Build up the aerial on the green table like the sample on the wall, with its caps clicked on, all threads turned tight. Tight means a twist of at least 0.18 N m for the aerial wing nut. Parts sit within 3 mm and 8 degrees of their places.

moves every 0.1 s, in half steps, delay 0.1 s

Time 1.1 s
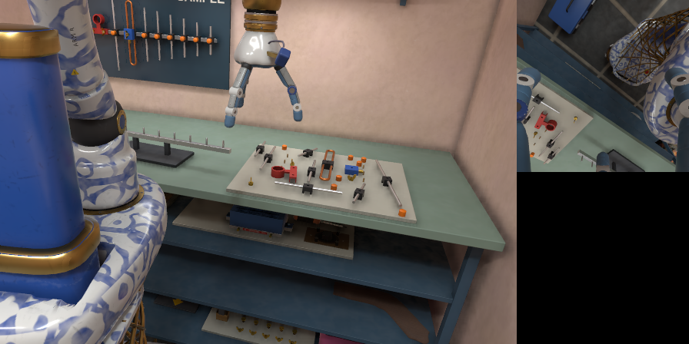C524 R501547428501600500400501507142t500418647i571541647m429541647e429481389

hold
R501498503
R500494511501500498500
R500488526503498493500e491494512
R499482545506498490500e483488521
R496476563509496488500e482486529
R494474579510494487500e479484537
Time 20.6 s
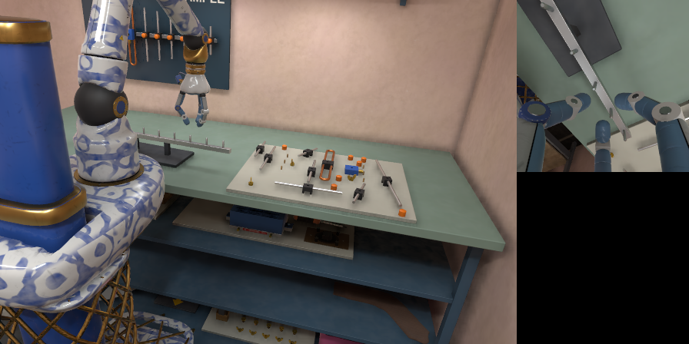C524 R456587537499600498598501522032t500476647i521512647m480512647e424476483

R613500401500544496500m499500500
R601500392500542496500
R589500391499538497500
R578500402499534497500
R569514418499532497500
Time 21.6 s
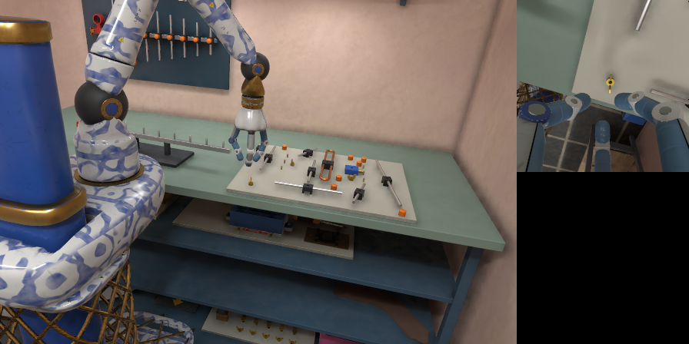C524 R499600494499600500589501455032t500476647i521512647m479512647e442480480

R509526493499508497500
R503510497
hold
hold
R500512500500498500500t500505500i495497500m505498500
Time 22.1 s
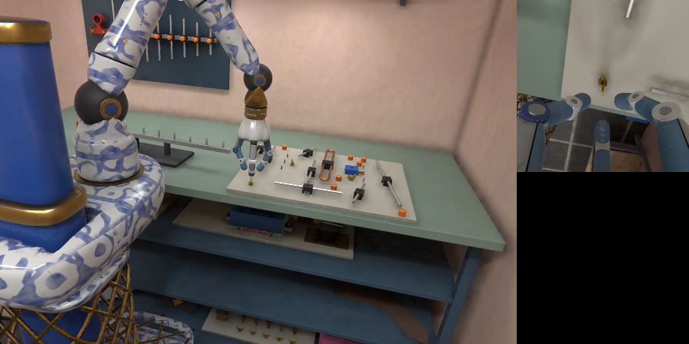C524 R501605493500600500587500451032t500476647i521512647m479512647e447483483

R500524500500496500500
R500534500t500505500i495497500m505498500
R500538500t500505500i495497500m505497500
R498532499t500505500i495497500m505497500
R498520499t500505500i495497500m505497500
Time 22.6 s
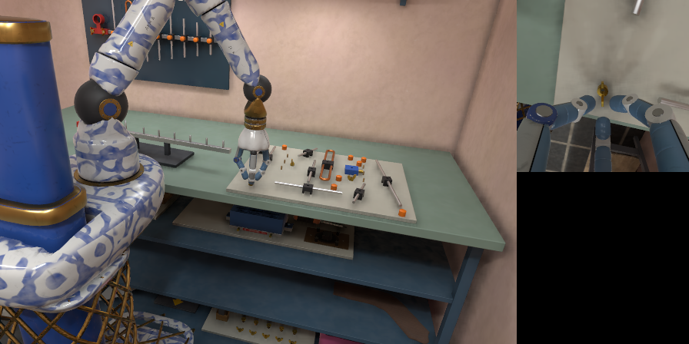C524 R501613493500600500588500452018t500483647i514508647m485509647e451486485

R500508500t500505500i495497500m505497500
R500502500t500505500i495497500m505497500
Rt500505500i495497500m505497500
R500500500t500505500i495497500m505497500
Rt500501499i498499499m504498499
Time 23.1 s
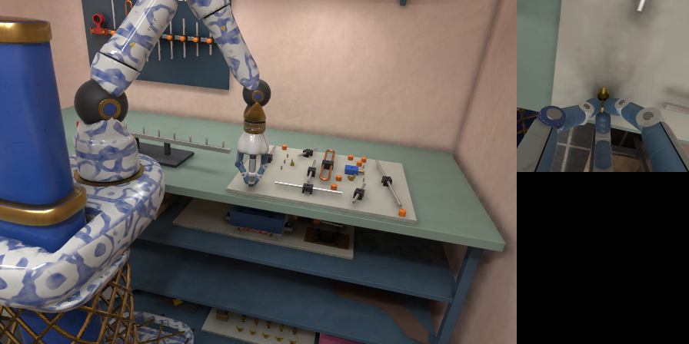C524 R500615493500600500588500452004t500489647i508505647m491505647e453487485

Rt500504497i493496495m506496496
Rt500508495i488493492m511493492
Rt500511494i485491490m513492490
Rt500508496i490494494m509496494
Rm507496495
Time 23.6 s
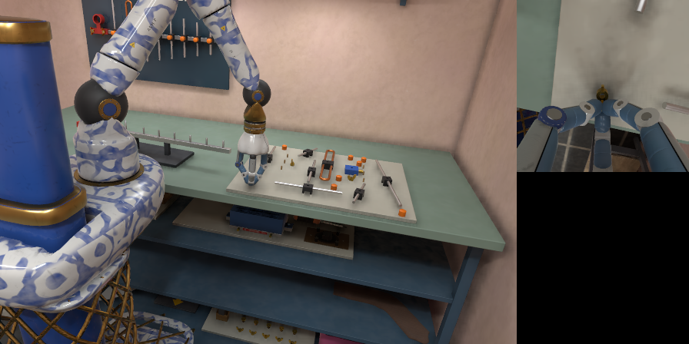C524 R501615493500600500588500452000t500491646i506504646m494503646e453487486

Rm507496496
hold
R500496500
R500484500
R499464502500498500500
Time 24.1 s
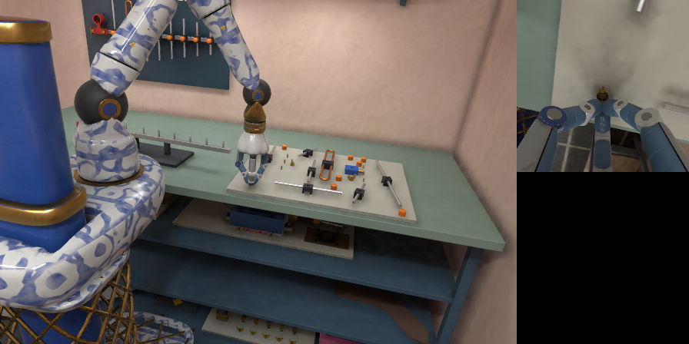C524 R501614493500600500588500452000t500491646i506504647m493503646e453487485

R495434507500492500500
R487408516500484500500i490493493m509496495
R469404539500464500500t500509496i489492493m510495494
R449416564499440502500t500510495i488491491m512494493
R434440579499424502500i487491491
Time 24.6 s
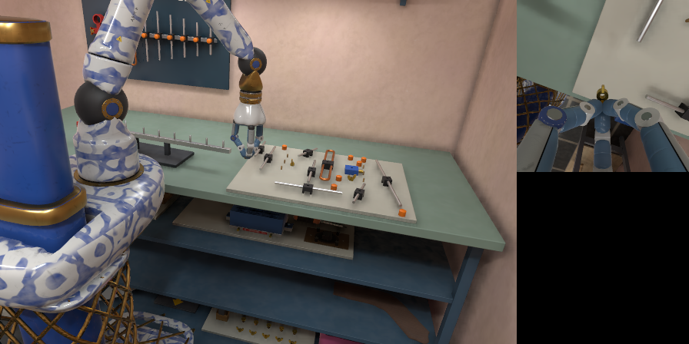C524 R495594499501600500596499472000t500491646i506504647m493503646e439479479

R427464585499418502500
R427482587501414503500
R425492586501414503500
R421498578501414503500
R415498572502414501500
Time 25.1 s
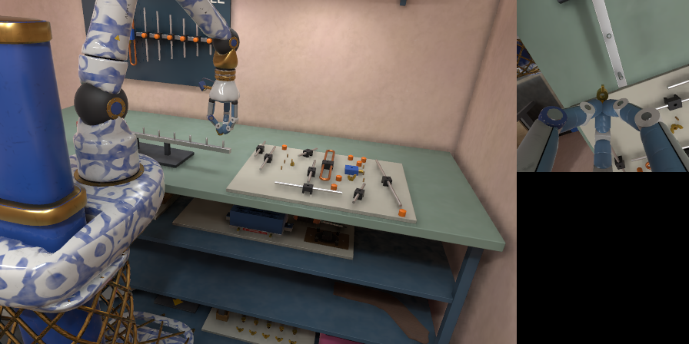C524 R478586520500600500591500541000t500491646i506504646m494503646e429476477

R412500564502416501500
R407500560501416503500
R408500554501416503500
R403500550501414503500
R401500544501414503500
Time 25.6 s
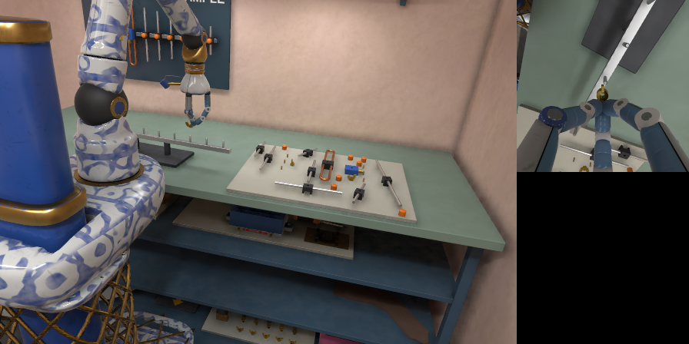C524 R451586539501600500525500597000t500491646i506504646m494503646e424475479

R399500542501414503500
R398500539501416503500
R396498538501416503500t500511494i488490491m510495494
R395498536501416503500
R394500533501414503500
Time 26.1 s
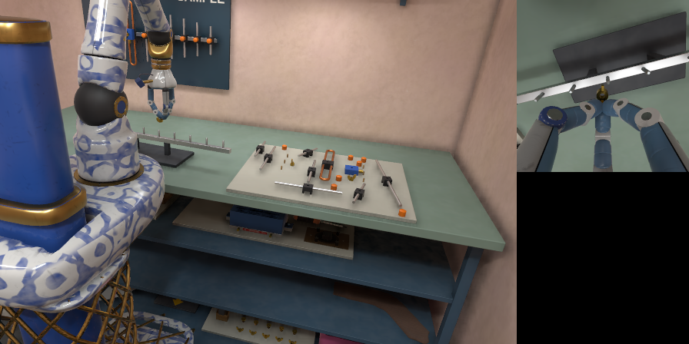C524 R422586550500600500446500584000t500491646i506504646m494503646e420476484

R393502531502414501500
R391500530501416503500
R391498530501416503500e492518542
R390500527501416503500
R391500525501416503500
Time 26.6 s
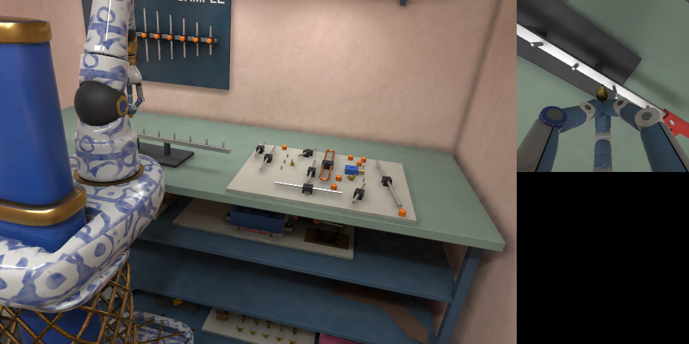C524 R392586559500600500402500518000t500491646i507503646m494503646e416480494

R389500525501416503500
R393500524501420503500
R401500523501424503500
R417500519502436501500
R437502513502452501500
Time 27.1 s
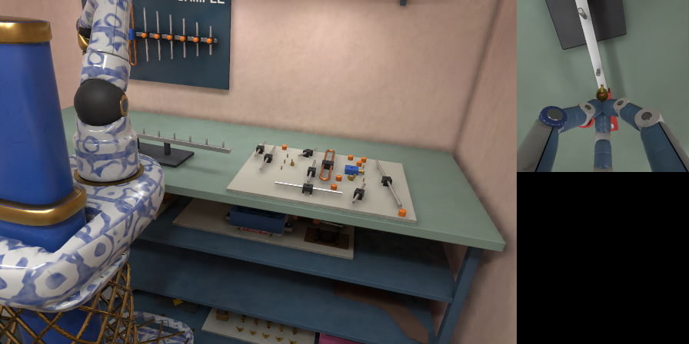C524 R365586565500600500413500451000t500491646i507503646m494503646e410488508

R456500508501466503500
R474500505501480503500
R488500502
R497500501
R502498501500500500500
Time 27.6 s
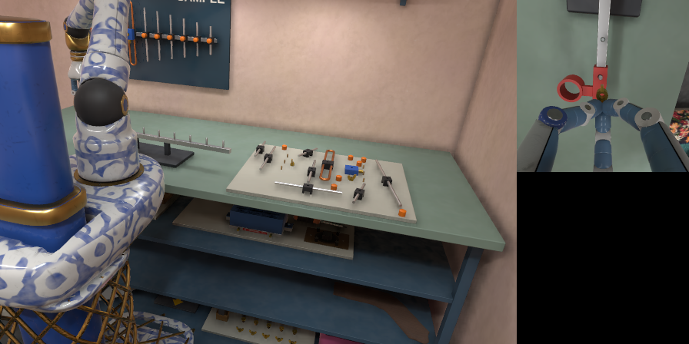C524 R354586567500600500430500428000t500491646i507503646m494503646e406493513

hold
R500500500
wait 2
R502502501t501511494i487489491m509495495
R502506501
R502510501
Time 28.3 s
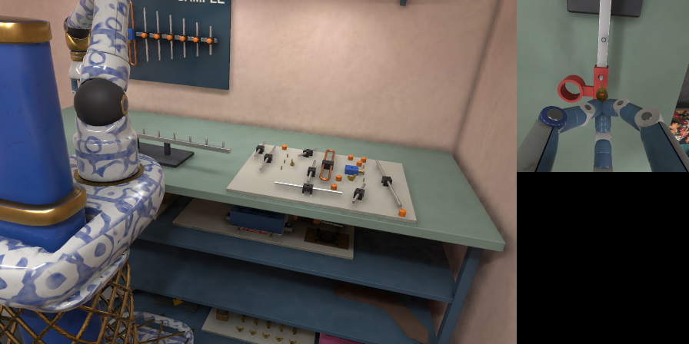C524 R355587567500600500430500428000t500491646i507503646m494504646e406493513

R502510501498500499500
R503510499499500497500
R502510501
R500510500
R502510501498500499500
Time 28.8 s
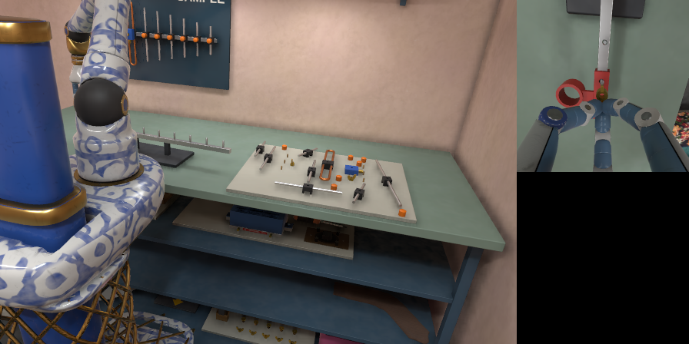C524 R355590568501600500430501428000t500491646i507503647m494503646e406494514

R503510499
R502512501
R502512501
R502510501499500497500
R500510500
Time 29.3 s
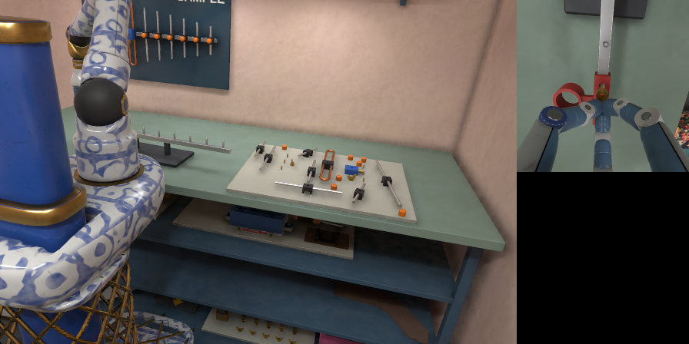C524 R356593568502600499430500428000t500491646i507503647m494503646e406496516

R500510500500500500500
R501510498
R501510498
R500508500
R500508500
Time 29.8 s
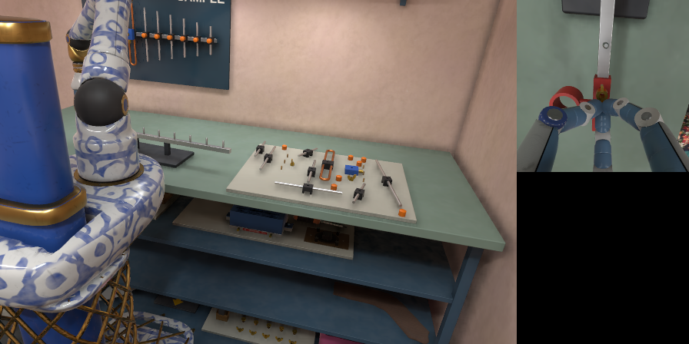C524 R356596568502600498430500428000t500491646i507503647m494503646e405497517

R500508500
R500506500
R500500500
hold
Rt501511494i486489490m508496495
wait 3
R500500500501500503500t501509495i489491492m507497496
R498498499505500504500t500503498i496496497m503499498
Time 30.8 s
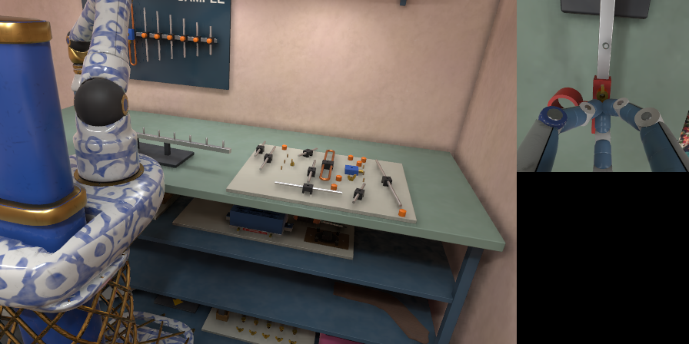C524 R356597568502600498430500428000t500492646i507503647m494503646e405497518

Rt500499500i501500500m499500500
Rt500499500i501501500m499501500
R501500503t500499500i501501500m498501500
R506500500t500498500i502501500m498501500
R512500496t500495499i505503499m495503500
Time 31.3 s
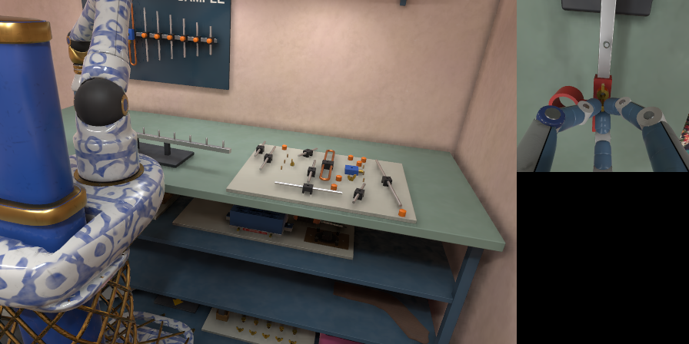C524 R356597568500600500431501428004t500489646i509505647m492504646e406496517

R516500493t500489500i511506499m490506500
R516498487t500487501i512507500m486508500
R513498479500506500500t500491501m487508500
R500500478500540500500m490506499
R487500484498578499500m498501500
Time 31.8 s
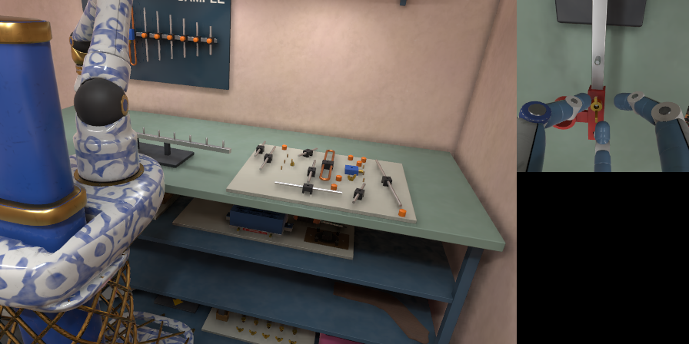C524 R359597564500600501426501432034t500476647i521512647m477513646e408494514

R478500491498594499500m502499501
R475500499501596498500m504498501
R472500510501594498500t500502499
R473502519500592500500
R481502531500594500500t500504499
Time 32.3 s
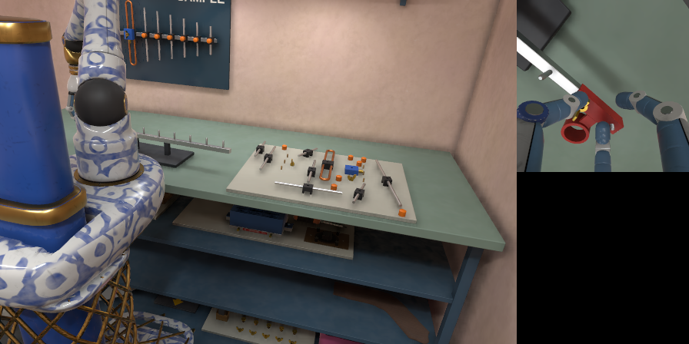C524 R353597564500600500401500513037t500472648i522512647m478513647e399493511

R489498534501580498500t500505498
R498494506500508500500t500506498
R507486477501432503500
R521484468501396503500t500505499
R527488474499388502500t500500501
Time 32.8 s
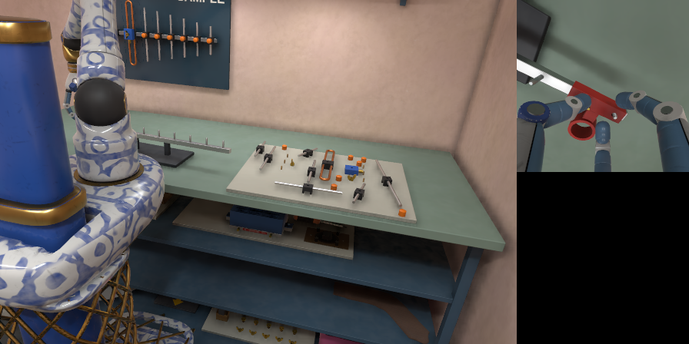C524 R352595565500600500402500520033t500477646i522512647m478512647e397493511

R530492490499388502500t500498501
R527496502499390502500
R519500507500390500500t500498500
R509504510500396500500
R503510508499428502500
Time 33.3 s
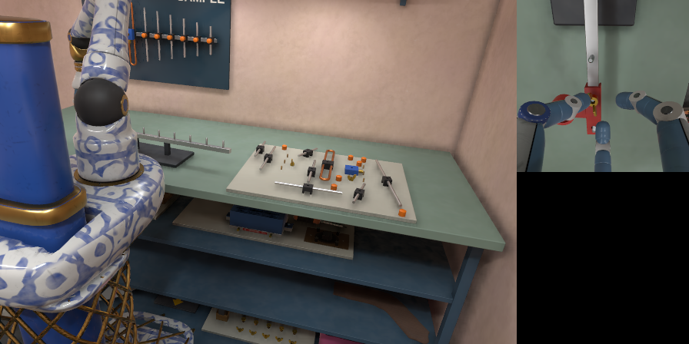C524 R358594564500600500427500432034t500475647i522512647m478512647e407492512

R501516503
R498514495500536500500
R496508490501590498500
R487502490501612498500
R480500492499614497500
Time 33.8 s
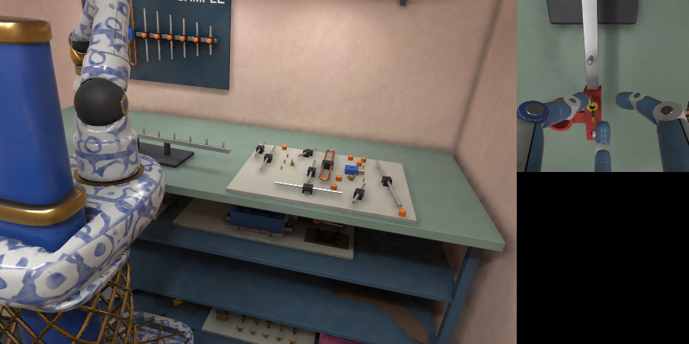C524 R358597564500600500420500441035t500474647i522512647m478512647e407493514

R471500502499616497500
R468500515501616498500t500502500
R475500531501614498500t500504499
R483498536501598498500t500505499
R494494509500520500500t500506498
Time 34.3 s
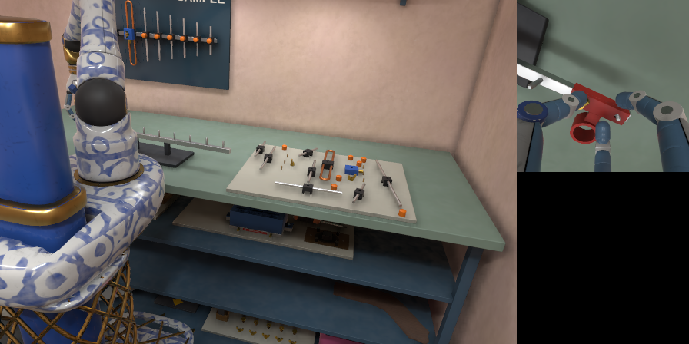C524 R352597567501600500410501543037t500471648i522512647m478512647e396494512

R504486478501436503500t500507498
R519484469501396503500t500506498
R527486474501388503500t500501500
R528492490499388502500t500498501
R526498500499388502500
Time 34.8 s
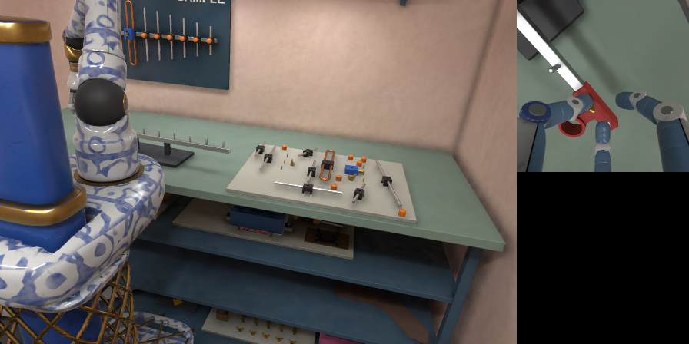C524 R355594563500600501402500478033t500477646i522512647m478512647e401491510

R519500507499390502500
R511502511500398500500t500499500
R503510510500430500500
R499518504
R498514495500536500500
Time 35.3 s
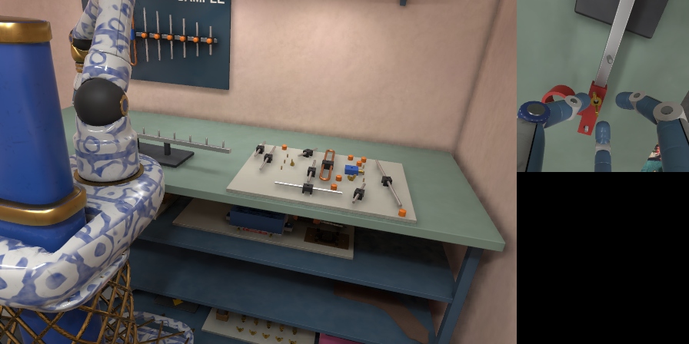C524 R359596565500600500451500413034t500475647i522512647m478512647e409494514

R496506488501588498500
R487500489501610498500
R480500492501616498500
R473500504501616498500
R468500515498616499500t500502499
